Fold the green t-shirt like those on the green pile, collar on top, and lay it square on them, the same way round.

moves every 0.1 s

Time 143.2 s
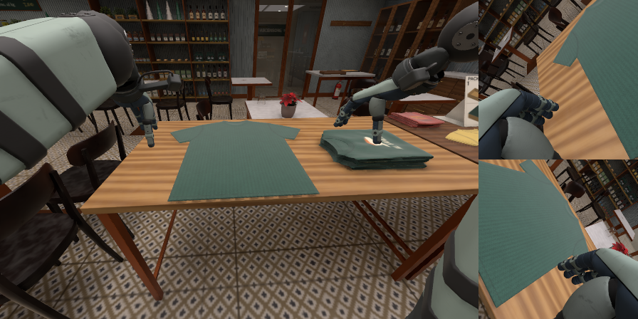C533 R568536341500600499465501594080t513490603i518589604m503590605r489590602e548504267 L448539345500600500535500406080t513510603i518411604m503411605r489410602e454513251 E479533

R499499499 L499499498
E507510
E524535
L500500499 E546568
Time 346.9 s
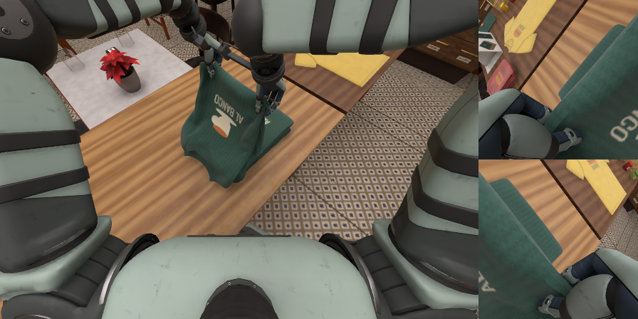C563 R514584335478595478567531567002t513531606i518546606m506545607r489536601e549506281 L479584370484597484431477431000t522466605i518453607m504459605r491464600e443517294 E500563

R491499487 L491499487500501500500 B512489502
R491500486 L490499487 B512488502
R490500487500501500500 L491499487 B512488502
R490499487 L491499487 B513488502
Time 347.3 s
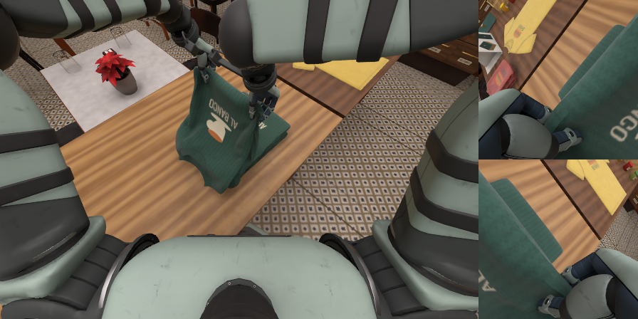C563 R510584330478595478568531567002t513531606i518546606m506545607r489536601e547505280 L475584365484597484431477432000t522466605i518453607m504459605r491464600e439513291 E500563

R490499486 L491499487 B513488502
R490500486 L490500487 B513488502
R490500486 L491499487500501500500 B512488502
R490499486 L491498486 B513488503
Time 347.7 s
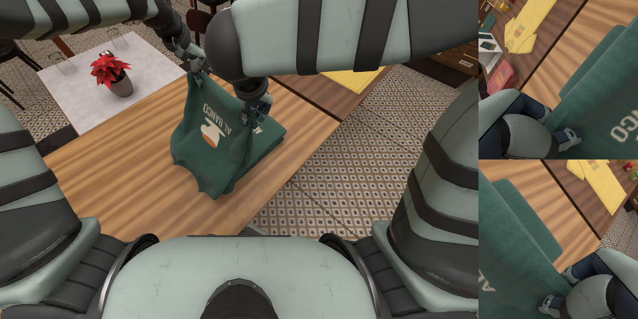C563 R505584324478595478568531567002t513531606i518546606m506545607r489536601e546505278 L471584360484597485430478432000t522466605i518453607m504459605r491464600e435511287 E500563

R490499486500501500500 L490499486 B513488503
R490499486 L490499487 B513488502
R491500487 L491500488 B512488502
R491500487 L492499487e488498493 B512488502
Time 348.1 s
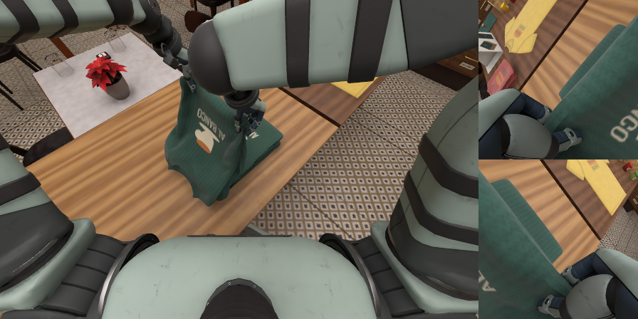C563 R501584319478595478569531566002t513531606i518546606m506545607r489536601e543504277 L467584355484597485430478432000t522466605i518453607m504459605r491464600e431508282 E500563

R491499487 L491499487500501500500e488498493 B512489502
R490499487 L491498487 B512489502
R491499488500501500500 L491499488 B512489502
R492499488 L492499489 B511489502
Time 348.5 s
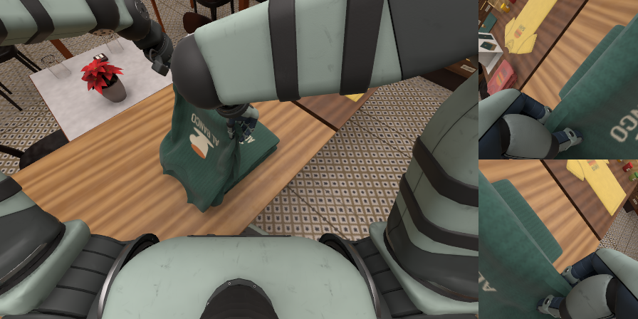C563 R497584314478595479569531565002t513531606i518546606m506545607r489536601e541504276 L463584350484598485429478433000t522466605i518453607m504459605r491464600e427507279 E500563

R493499489 L493499489 B511490502
R492500489e496502502 L493499489 B510491502
R492500489 L493499490 B510491502
R493500490500501501500 L493500491499501500500 B509491501
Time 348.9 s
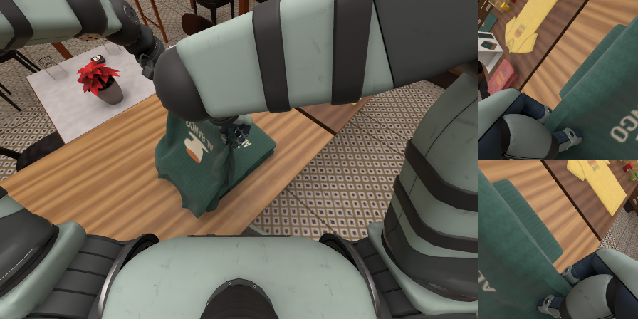C563 R493584310478595479569531565002t513531606i518546606m506545607r489536601e539504276 L459584347484597485429478433000t522466605i518453607m504459605r491464600e424506275 E500563

R494499491 L495499491 B508492501
R495499491 L496499492 B507493501
R495499491 L495499492 B507493502
R495499492 L495499492 B507494501
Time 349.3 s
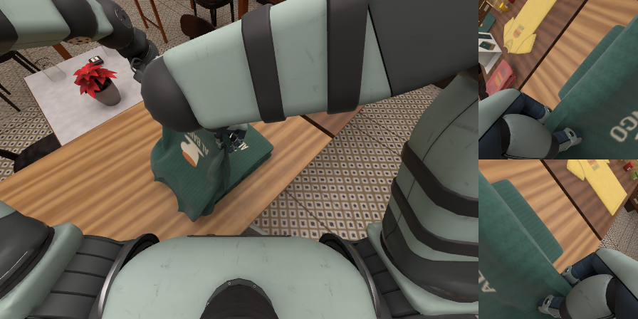C563 R491584307477595479570531565002t513531606i518546606m506545607r489536601e538504275 L457584344484597484429477434000t522466605i518453607m504459605r491464600e422505273 E500563

R496500494 L497499494 B506495501
R497500495 L497499495 B505495501
R498500495 L497499495 B504496501
R499499495 L499498495 B503497500
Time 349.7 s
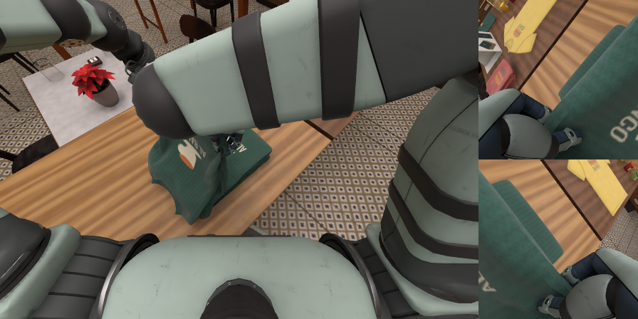C563 R489584305477595479569531565002t513531606i518546606m506545607r489536601e536504275 L455584342484597484429477434000t522466605i518453607m504459605r491464600e421505271 E500563

R499499496 L500498496 B502498500
L499499497 B502498501
R500499498
hold
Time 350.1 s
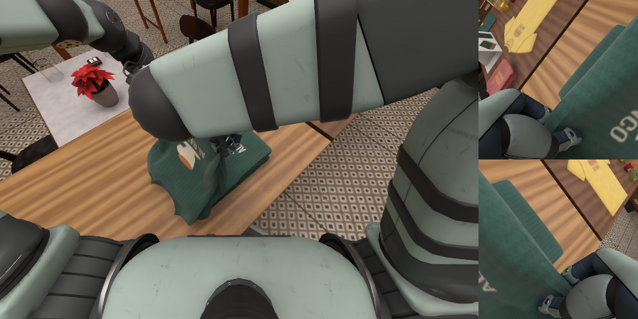C563 R488584305477595479569531565002t513531606i518546606m506545607r489536601e536504275 L455584341484597484429477434000t522466605i518453607m504459605r491464600e421504271 E500563

hold
hold
hold
hold
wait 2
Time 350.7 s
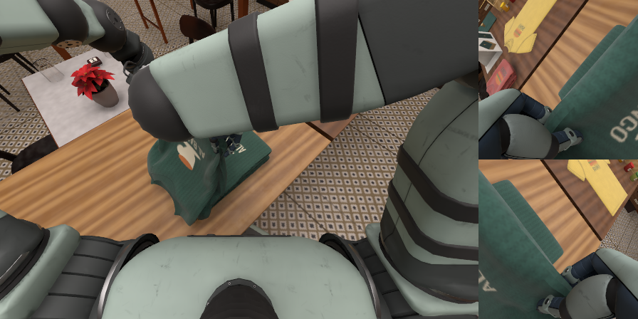C563 R488584305477595479569531565002t513531606i518546606m506545607r489536601e536504275 L455584341484597484429477434000t522466605i518453607m504459605r491464600e421505271 E500563

hold
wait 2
R504503501 L504503502
R508507504 L508507505499500501500
R511510507499500501500 L511509507498500502500
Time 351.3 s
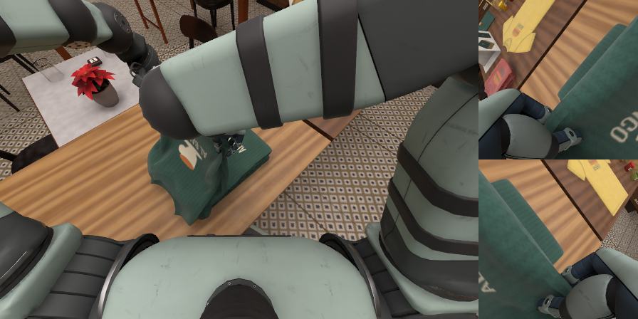C563 R490586306477595479569531565002t513531606i518546606m506545607r489536601e537504276 L457586343483597483429476434000t522466605i518453607m504459605r491464600e422505273 E500563

R512511508 L512510508
R512511508499500501500 L512511508499500502500
R512512508499500501500 L512512508499500502500
R513514509 L513513509498500502500
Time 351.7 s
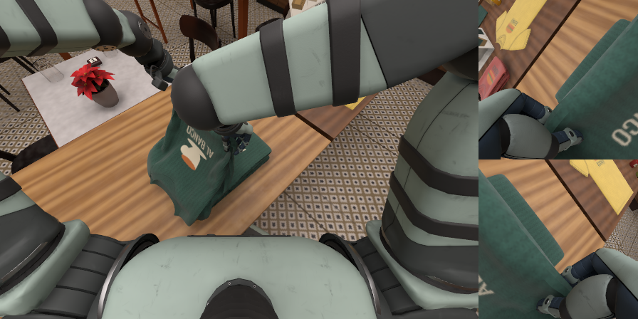C563 R495591310476594477569534564002t513531606i518546606m506545607r489536601e541506280 L461591347480596481429472435000t522466605i518453607m504459605r491464600e427507279 E500563

R515515510500501501500 L514515511498500502500
R516516511499501502500 L515516512498500503500
R515517511 L516517512498500503500
R515518511499500501500 L516517512498500503500
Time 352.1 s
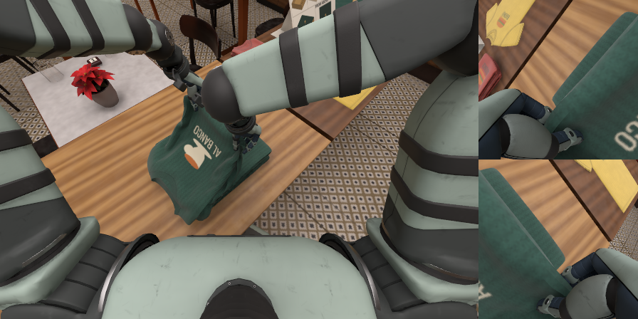C563 R500599315474593476569536563002t513531606i518546606m506545607r489536601e545509286 L467598352476595478431467436000t522466605i518453607m504459605r491464600e434511287 E500563

R516517512499500502500 L516517512498500503500
R516517512498500502500 L515518512498500503500
R516518512498500502500 L515518512498500503500
R515518512498500502500 L515518512498500503500
